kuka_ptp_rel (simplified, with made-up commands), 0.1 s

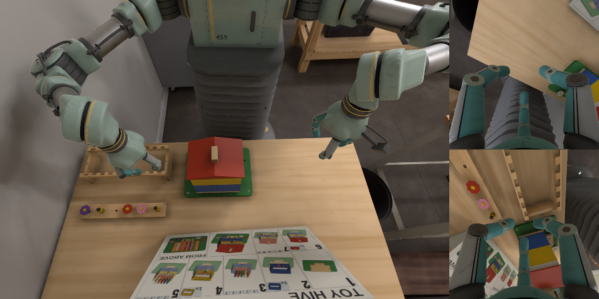R joints 82 42 -69 95 -138 133 45, 508 -231 150, -8 7 -99, -75 65 11, 37, tips 0 -27 146, 23 13 146, -23 13 147. L joints 103 53 -91 115 -119 117 0, 436 261 189, 0 1 -100, 92 -40 0, 57, tips 0 37 147, 31 -18 146, -32 -18 147. Torso joints 319. Base. Camera 734 23 705, -46 -6 -89, -7 100 -3

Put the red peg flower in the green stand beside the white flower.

R: PTP_REL {A1 -0.93, A2 -0.02, A3 0.83, A4 -1.17, A5 -0.81, A6 -0.50, A7 2.84}
L: GRIP(57.1)
